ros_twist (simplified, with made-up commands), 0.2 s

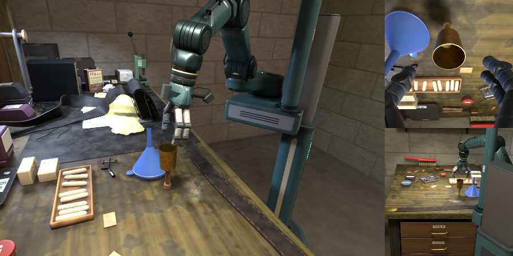R 144 541 167, 11 18 -98, -84 54 1, 76, tips 0 -46 123, 10 44 123, -10 44 124. Camera -163 968 414, 46 -79 -40, -85 -52 4

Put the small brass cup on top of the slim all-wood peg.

twist: {linear: {x: -0.053, y: -0.090, z: 0.095}, angular: {x: 0.00, y: 0.00, z: 0.00}}
gripper: {position: 0.076}
thumb: {thumb_x: 0.000, thumb_y: 0.000, thumb_z: 0.000}
index: {index_x: 0.000, index_y: 0.000, index_z: 0.000}
middle: {middle_x: 0.000, middle_y: 0.000, middle_z: 0.000}
